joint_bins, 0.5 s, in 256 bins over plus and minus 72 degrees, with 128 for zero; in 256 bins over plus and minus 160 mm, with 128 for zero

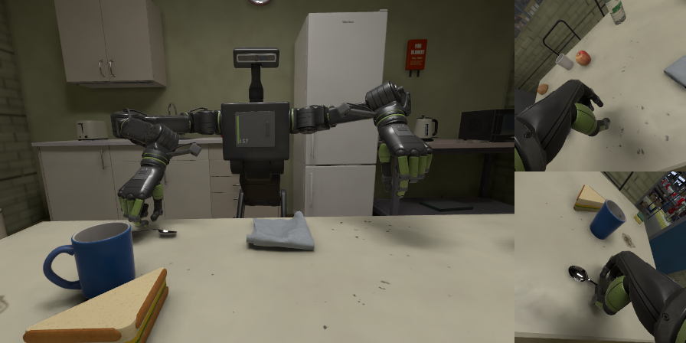R joints 88 46 -97 99 -128 66 -110, 570 -208 773, 0 0 -100, 99 -11 0, 6, tips 18 32 106, 18 63 107, 6 44 75, -10 40 66, -22 39 59. L joints 106 63 -104 98 72 -61 45, 558 339 861, 0 0 -100, -100 -8 0, 15, tips 15 -26 124, 15 -68 126, 7 -44 75, -10 -41 66, -22 -39 59. Torso joints 264. Camera 1056 93 989, -98 -9 -18, -9 100 -2

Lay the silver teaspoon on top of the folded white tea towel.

124 127 127 127 124 125 130 18 128 128 128 128 128 128 128 128 128 128 128 128 128 128 128 128 128 128 128 128 128 128 39 128 128 128 128 128 128 128 128 128 128 128 128 128 128 128 128
